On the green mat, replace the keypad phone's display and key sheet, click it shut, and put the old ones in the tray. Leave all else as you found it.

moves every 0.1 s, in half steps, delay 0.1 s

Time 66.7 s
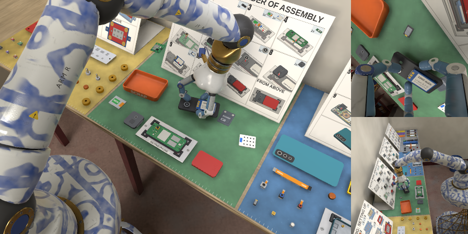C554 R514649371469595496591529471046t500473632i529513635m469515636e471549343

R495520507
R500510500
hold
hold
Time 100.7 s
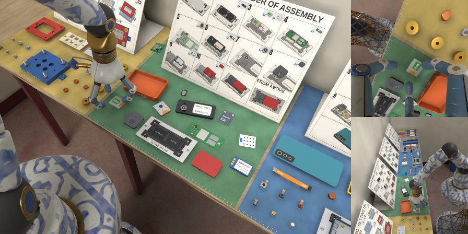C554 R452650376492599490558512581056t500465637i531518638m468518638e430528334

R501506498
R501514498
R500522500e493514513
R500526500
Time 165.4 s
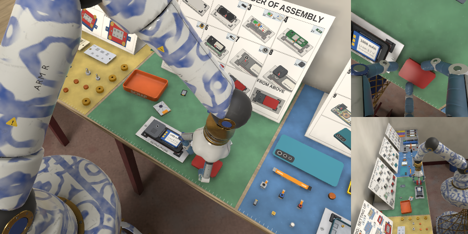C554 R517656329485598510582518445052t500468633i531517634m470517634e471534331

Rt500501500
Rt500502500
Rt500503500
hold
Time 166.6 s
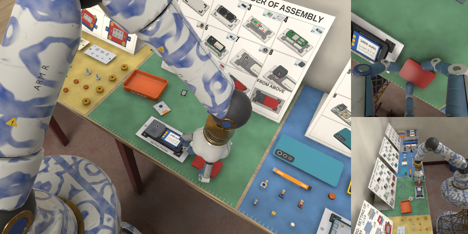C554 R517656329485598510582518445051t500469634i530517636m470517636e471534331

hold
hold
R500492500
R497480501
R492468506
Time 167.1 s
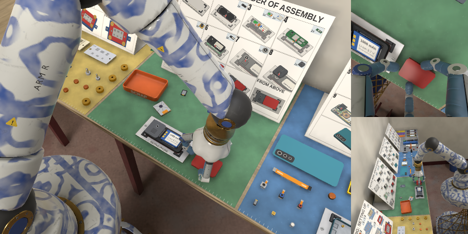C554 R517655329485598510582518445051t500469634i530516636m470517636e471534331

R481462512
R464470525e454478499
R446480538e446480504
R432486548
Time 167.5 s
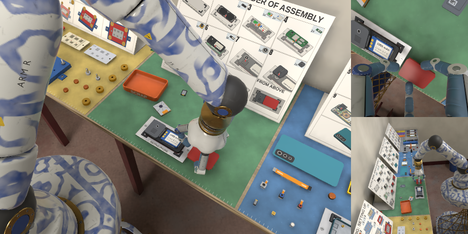C554 R512649332485598510582518445051t500469634i530516636m470517636e464529329

R426488553
R435494545
R449502535
R469510521
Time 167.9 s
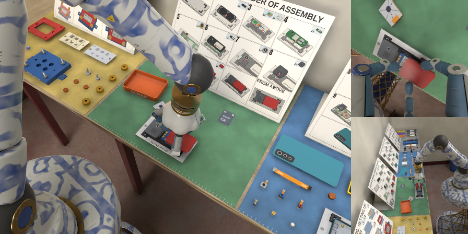C554 R498646342486599510582517445051t500469634i530516636m470517636e453525329

R486514510
R497510503
hold
hold
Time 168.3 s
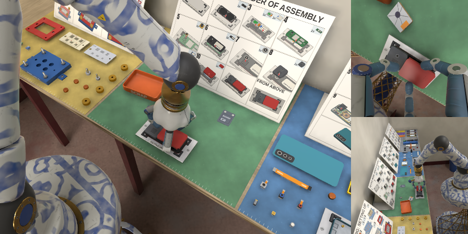C554 R494649345485598510582518445051t500469634i530516636m470517636e451525330

R500500500500502500500
hold
hold
R501504498
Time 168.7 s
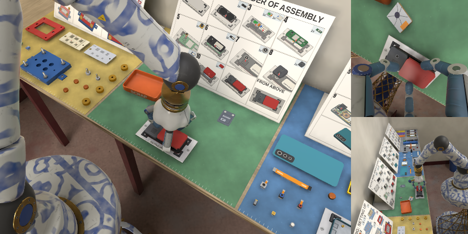C554 R494649345485598510581518444051t500469634i530516636m470517636e451526330

R501510498
R501514498
R502512501
R500506500
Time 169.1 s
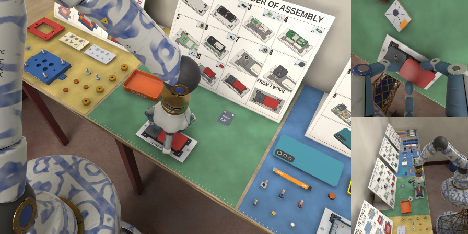C554 R494651345485598510581518444050t500469634i530516636m470517636e452527331

Rm503499499
R500500500t500499501i498500500m502500500
R500498500t500497502i500501501m500501501
Rt500495504i501502502m498502502
R500496500i502502502m498502502
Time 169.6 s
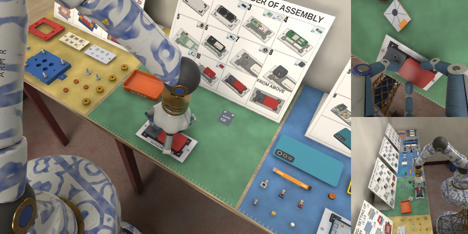C554 R494651345485598510581518444051t500468635i530516636m470516636e452527331

Ri502502502
Ri501501501
hold
hold
R500492500
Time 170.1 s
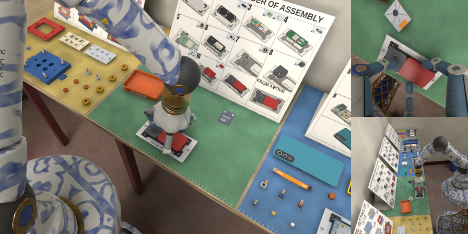C554 R494651345485598510581518444057t500464638i532518639m468518638e452527331

R503486499499500497500t500501499i498499497m502499497
R505490498496500494500t500509494i493496494m507496494
R506498494493500491500t500512495i490494495m510494495
R508502494491500488500i490494497m510494497
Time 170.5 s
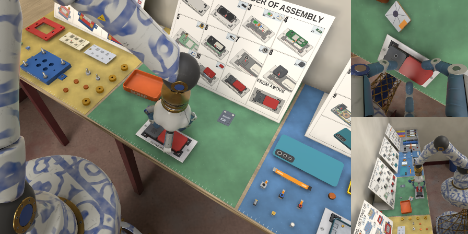C554 R495649345487599509582515444052t500466637i530517636m470517636e450526330

R508504494492500487500i492495499m506497499
R508504494492500487500i495497499m505497499
R506504494491500488500t500501500m503499500
R505508498494500492500t500503500m502499500e482512515
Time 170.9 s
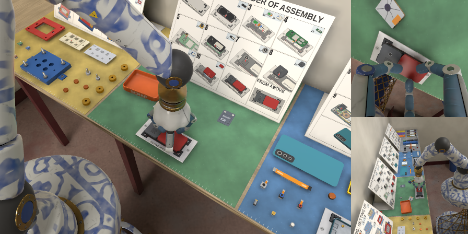C554 R497650343497600502583504444030t500476633i519511633m480511633e445527332

R503512499
R501512498499498497500
R500508500500494500500
R499504502500492500500
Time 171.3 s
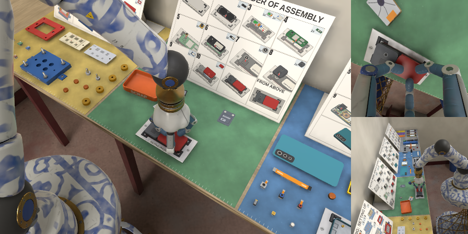C554 R498652343500600500583500444027t500478633i519511633m481511633e444528334

R500502500500490500500
R500506500
R500512500
R500516500500498500500
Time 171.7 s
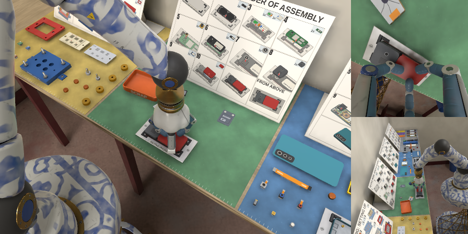C554 R498652343500600500586500449026t500479632i519511632m481511632e445528334

R500520500t500499500
Rt500501500i498499500m502499500
hold
Rt500501501
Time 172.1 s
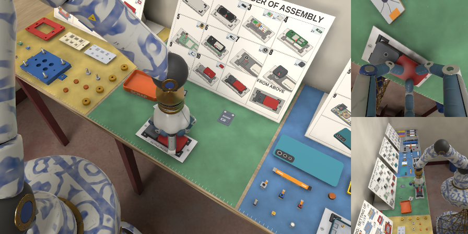C554 R498653343500600500586500449026t500479631i518510631m481510631e446529334

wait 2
R500504500
R499494502
R496480511498492499500t500497501i502501501m498501501
R493470527497482497500t500492501i507504501m493504501
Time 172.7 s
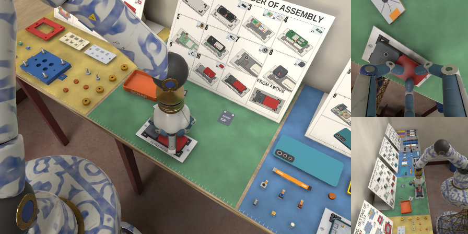C554 R498653343500600500586500450024t500480631i517510631m483510631e445528334

R488476547495468496500t500489501i510506501m490506501
R485490567492456497500i509505501m491505501
R481498578491448497500
R480500582491446497500
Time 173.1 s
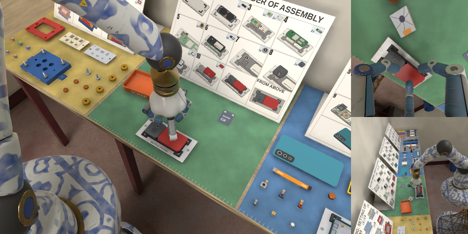C554 R495648354503600496597496474045t500469632i526515632m474515632e438530336

R481502572490450499500
R486508559492460499500
R491514537496476499500
R497518516498488499500e495518515
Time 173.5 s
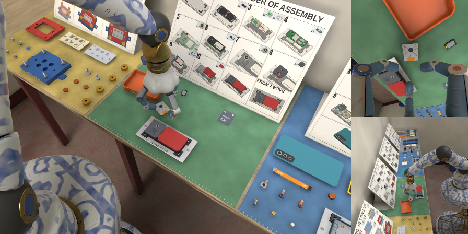C554 R492649367506599490600494505047t500468633i527516633m472516633e436534340

R499512504
hold
hold
hold
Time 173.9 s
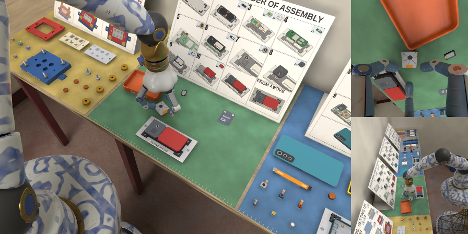C554 R491651370507599490599494511047t500468633i527516633m472516633e435537342

R500506500
R500514500
R500520500
R500522500
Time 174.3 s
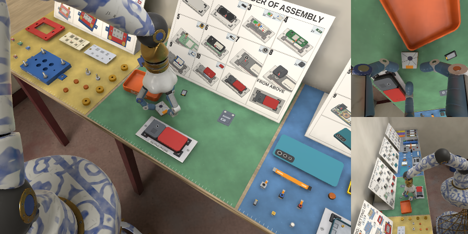C554 R491653370507599490599494511048t500468633i527516633m472516633e435537343

R500520500
R500516500t500502500i498499500m503499500
R500510500t500508500i496497500m504498500
Rt500510500m504498500
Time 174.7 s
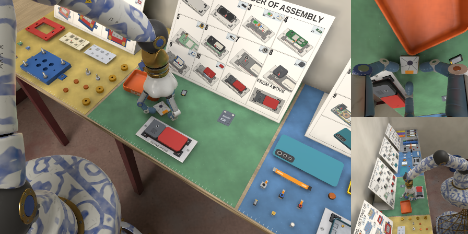C554 R491657370507599490599494510047t500468633i527516633m473516633e436540345

R500502500t500507500i496497500m504497500
Rt500500499i499499499m504497500
Rm504498500
Rt500502498i497497498m501500499
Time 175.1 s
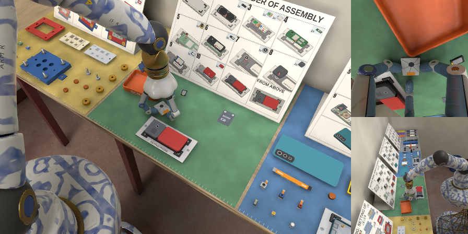C554 R491657370507599490599494511038t500473633i526516634m478512633e436540345

Rt500505498i496497498m502499498
hold
Ri496496498
Rt500503499i496495498
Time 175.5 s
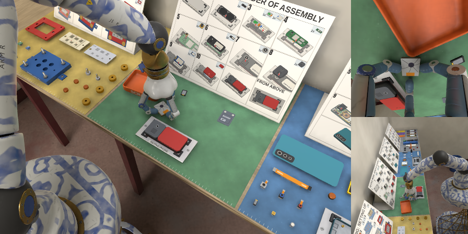C554 R491658370507599490599494511037t500474633i525517633m480511631e436540345

hold
hold
hold
R500490500
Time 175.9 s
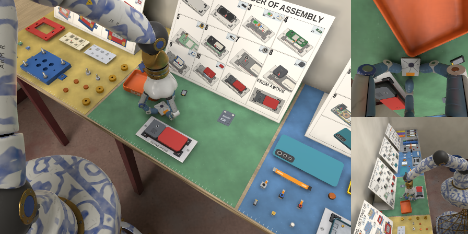C554 R491658370507599490599494511036t500474633i525517633m480511631e436540345

R500480500500502500500
R497470503500506500500
R492464510499514502500i497494498
R486472523499528502500
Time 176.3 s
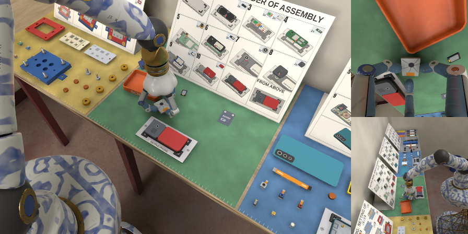C554 R491653370506599490600494507036t500474633i525517633m480511631e435538343

R479484535497542501500
R471492545495554502500
R468494550495562502500
R467496552495564502500e480544527
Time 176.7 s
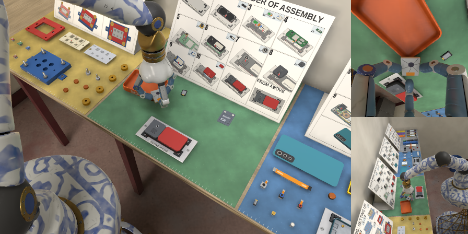C554 R487649377502599487598495480036t500474633i525516633m480511631e432541345

R467494552494564500500
R467494552492564499500
R468496548492562499500
R473502539492550499500
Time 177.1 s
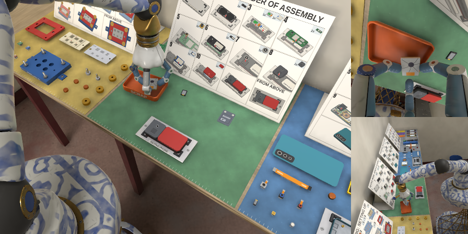C554 R479648389494598482574492434036t500474633i525516633m480511631e428552352

R481510531494538500500
R489514519497524501500
R495516509
R499510502500502500500
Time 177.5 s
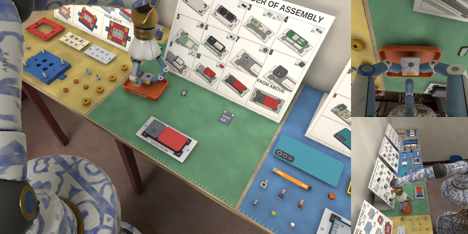C554 R475650395489597480556489418036t500474633i525516633m480511631e429557354

R500504500
hold
hold
R501508496500502500500
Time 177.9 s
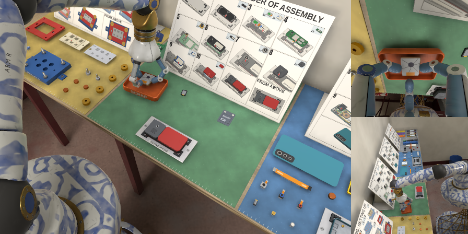C554 R475651395489597480556489418036t500474633i525516633m480511631e429558354

R503516497
R503520497500502500500
R503516499500502500500
R501510498
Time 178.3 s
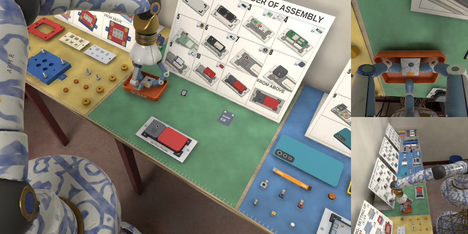C554 R475654394489597480555489417036t500474633i525516633m480511631e430559355

Ri497496498
Rt500501499i499498499
Rt500499500i501500500
Rt500498500i501501500m499501500
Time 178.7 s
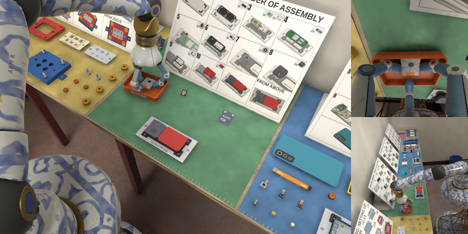C554 R475655394489597480555489417037t500474633i526516633m480511631e430560355

Rt500497500i502501500m498501500
Rt500496500i502501500m495503501
Ri500499499m495503501
Rt500499499
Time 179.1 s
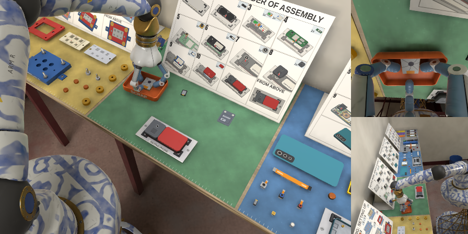C554 R475655394489597480555489417042t500470633i527517633m478513631e430560355

Rm497502501
hold
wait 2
R500490500
R500478500
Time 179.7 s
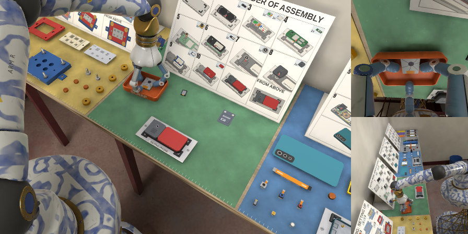C554 R475655394489597480555489417045t500470632i527516633m474515632e430559355

R499458497
R496442492503500499500t500497502i503501503m496502503
R493428478508500496500t500494507i508504509m491505510e468446470
R488420466513500494500t500485514i510506513m487507514
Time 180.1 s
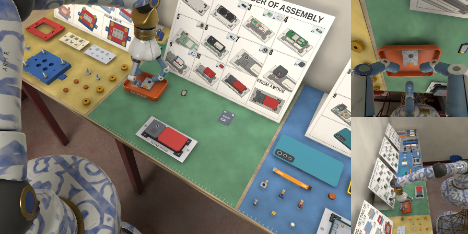C554 R475647394489598481555489417046t500469633i527516633m474515633e429554353

R485418459516500491500t500482512i515509511m485509511
R484422454517500489500t500480507i516509506m485509505
R485430459516500491500t500485502i514508502m487508502
R487442464513500492500m491505500
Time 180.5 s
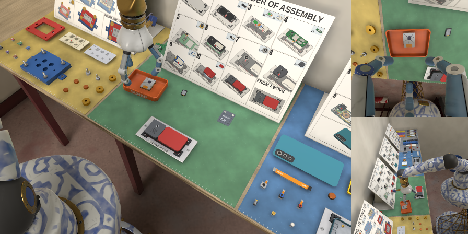C554 R472631386495600492554496416083t500450647i542525646m457525646e419538340

R492460476508500494500t500495499
R495476485503500497500
R498488495501500498500t500499500
hold
